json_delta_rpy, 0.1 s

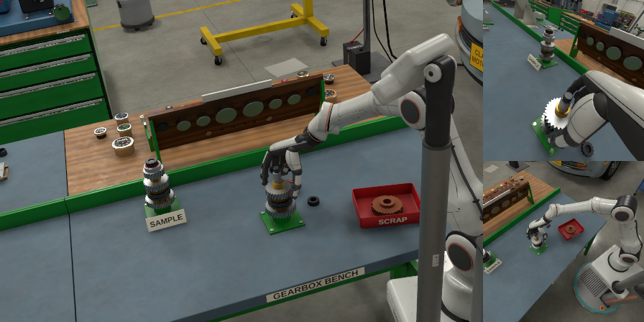R 585 415 132, -22 26 -94, 76 65 0, 68, tips 21 5 177, 21 127 178, 9 62 100, -14 58 88, -31 56 79. Base. Camera -1033 524 1249, 85 0 -53, -8 -99 -12

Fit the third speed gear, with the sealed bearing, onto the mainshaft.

{"arm": {"position": {"x": -0.2, "y": -0.2, "z": 7.8}, "ring": {"ring_x": -0.5, "ring_y": 0.5, "ring_z": 0.9}}}
